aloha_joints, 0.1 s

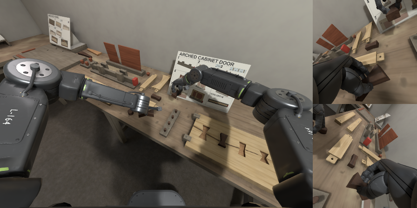R joints 81 33 -91 71 89 -45 -8, 649 -124 115, 1 -1 -100, 72 70 0, 13, tips 13 26 104, 20 52 106, 6 52 106, -8 33 50, -18 33 45. L joints 99 22 -124 107 47 -63 107, 529 58 77, 0 0 -100, -100 -7 0, 15, tips 13 -25 104, 20 -52 106, 5 -52 105, -8 -34 51, -17 -33 47. Torso joints 696. Base. Head 0 48. Camera 134 0 584, 67 0 -74, 0 -100 0
[1.734, 0.392, -2.163, 1.860, 0.829, -1.099, 1.870, 0.18, 0.013, -0.025, 0.104, 0.020, -0.052, 0.106, 0.005, -0.052, 0.105, -0.008, -0.034, 0.051, -0.017, -0.033, 0.047, 1.420, 0.582, -1.584, 1.244, 1.555, -0.794, -0.141, 0.16, 0.013, 0.026, 0.104, 0.020, 0.052, 0.106, 0.006, 0.052, 0.106, -0.008, 0.033, 0.050, -0.018, 0.033, 0.045, 0.696, 0.000, 0.000, 0.000, 0.000, 0.836]

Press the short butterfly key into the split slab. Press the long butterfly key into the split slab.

[1.763, 0.434, -2.179, 1.889, 0.805, -0.975, 1.723, 0.00, 0.013, -0.032, 0.102, 0.019, -0.048, 0.104, 0.005, -0.049, 0.104, -0.008, -0.034, 0.050, -0.017, -0.033, 0.045, 1.410, 0.727, -1.544, 1.405, 1.682, -0.859, -0.373, 0.00, 0.014, 0.035, 0.102, 0.019, 0.048, 0.104, 0.005, 0.047, 0.104, -0.008, 0.034, 0.049, -0.017, 0.034, 0.044, 0.697, 0.000, 0.000, 0.000, -0.001, 0.833]
